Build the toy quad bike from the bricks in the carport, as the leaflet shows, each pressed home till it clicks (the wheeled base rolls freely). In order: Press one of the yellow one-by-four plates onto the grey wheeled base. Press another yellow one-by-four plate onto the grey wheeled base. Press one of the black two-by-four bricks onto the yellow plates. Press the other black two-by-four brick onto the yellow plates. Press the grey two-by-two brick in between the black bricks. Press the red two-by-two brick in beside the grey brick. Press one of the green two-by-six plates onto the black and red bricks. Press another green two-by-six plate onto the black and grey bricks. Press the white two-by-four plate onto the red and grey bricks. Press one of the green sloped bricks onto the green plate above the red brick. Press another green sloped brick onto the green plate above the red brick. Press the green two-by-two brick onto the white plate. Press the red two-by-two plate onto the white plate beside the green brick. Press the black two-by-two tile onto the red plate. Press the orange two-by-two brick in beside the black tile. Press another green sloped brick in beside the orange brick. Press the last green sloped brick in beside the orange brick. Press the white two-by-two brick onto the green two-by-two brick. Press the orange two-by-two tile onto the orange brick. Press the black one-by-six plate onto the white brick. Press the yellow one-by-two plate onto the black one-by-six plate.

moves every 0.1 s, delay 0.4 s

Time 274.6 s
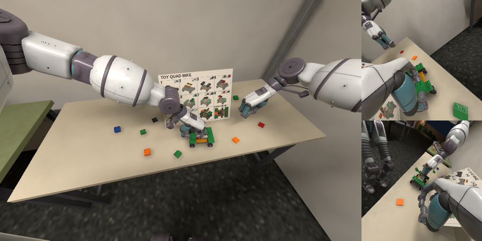C552 R591620356500600500401500484000t523552631i534563633m509555581e659542265 L519638333494600494400494496013t524466633i526419634m509444579e399525328 E506551

Rt501504498i501496497m500499505 L500499500500500500500
Rt502510495i502491494m500500503 L500497500
Rt502512494i502489493m500500499 L500496500
Rt501506497i500495497m500500496
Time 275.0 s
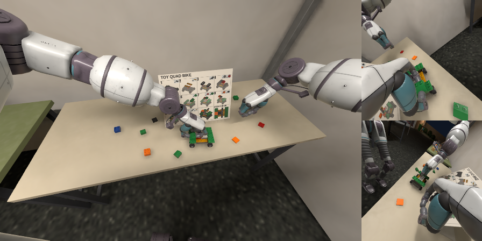C552 R591620356500600500401500484000t523548632i529567635m509555579e659542265 L519639333494600494400494496013t524466633i526419634m509444579e399525328 E506551

Rt500501500i495501501
Rt500497502i495505503m500500497
Rm500501499
Rt500498501m500500502
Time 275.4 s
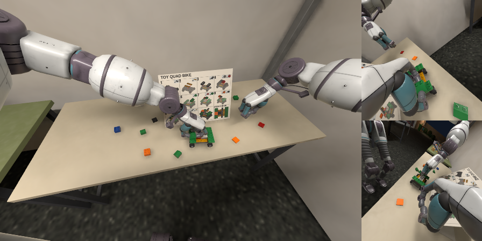C552 R591619356500600500401500484000t524552630i535562632m509555582e659542265 L519638333495600494400494496013t524465633i526419635m509444579e398525328 E506551

Rt500502499i500498499m500500505
Rt501508496i501492495 L500501500
Rt502512494i500488493m500500501 L500503500
Rt502509495i501491494m500501497 L500503500
